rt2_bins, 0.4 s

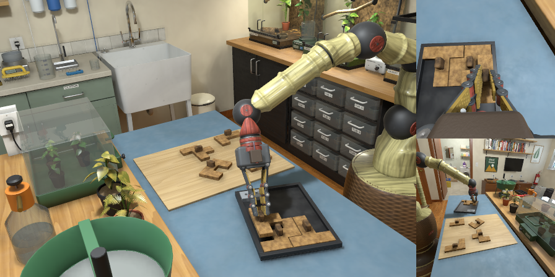R 536 375 859, -12 56 -82, 97 24 2, 15. Base. Camera 560 1257 1524, 11 -89 -44, -99 -9 -6

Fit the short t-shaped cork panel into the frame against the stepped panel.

0 127 128 127 128 128 128 241 128 128 128
